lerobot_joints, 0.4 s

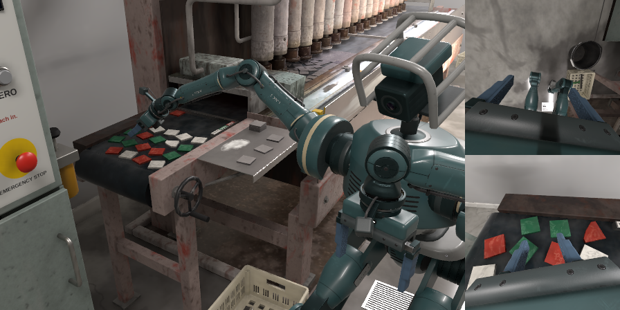R joints 6 121 -61 63 -47 18 9, 249 -897 840, 32 -70 -64, -86 -50 11, 57. L joints 129 36 -100 102 -57 97 -115, 395 132 930, 0 0 -100, 0 -100 0, 110. Torso joints 153. Base. Camera 955 395 1433, -61 -66 -44, -73 68 -2
{"right_j1.pos": 5.6, "right_j2.pos": 121.2, "right_j3.pos": -60.9, "right_j4.pos": 62.9, "right_j5.pos": -47.4, "right_j6.pos": 18.0, "right_j7.pos": 9.4, "right_grip.pos": 51, "left_j1.pos": 129.0, "left_j2.pos": 35.9, "left_j3.pos": -99.7, "left_j4.pos": 101.9, "left_j5.pos": -56.6, "left_j6.pos": 97.0, "left_j7.pos": -114.6, "left_grip.pos": 100, "t1.pos": 152.8, "forward.pos": 0.0, "left.pos": 0.0, "turn_left.pos": 0.0}

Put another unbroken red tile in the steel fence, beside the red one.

{"right_j1.pos": -2.9, "right_j2.pos": 119.1, "right_j3.pos": -45.3, "right_j4.pos": 61.5, "right_j5.pos": -49.6, "right_j6.pos": 21.9, "right_j7.pos": 11.4, "right_grip.pos": 51, "left_j1.pos": 129.0, "left_j2.pos": 35.9, "left_j3.pos": -99.7, "left_j4.pos": 101.9, "left_j5.pos": -56.6, "left_j6.pos": 97.0, "left_j7.pos": -114.6, "left_grip.pos": 100, "t1.pos": 152.8, "forward.pos": 0.0, "left.pos": 0.0, "turn_left.pos": 0.0}
